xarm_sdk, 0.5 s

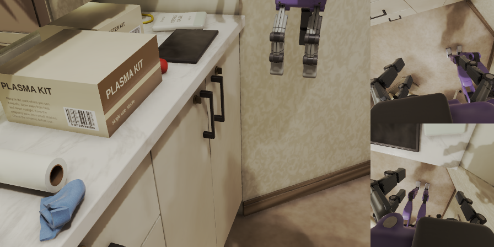R 652 -96 1041, 0 0 -100, 0 -100 0, 128. L 434 353 1007, 0 0 -100, 0 -100 0, 128. Camera 346 1060 1322, 36 -77 -53, -92 -37 -9
right.set_servo_cartesian([651.6, -95.6, 1041.2, -180.0, 0.0, -0.1])
right.set_gripper_position(850)
left.set_servo_cartesian([433.5, 353.1, 1006.6, -180.0, 0.0, 0.0])
left.set_gripper_position(850)

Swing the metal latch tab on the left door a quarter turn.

left.set_servo_cartesian([445.2, 342.8, 989.4, -180.2, -8.6, 0.0])
left.set_gripper_position(584)
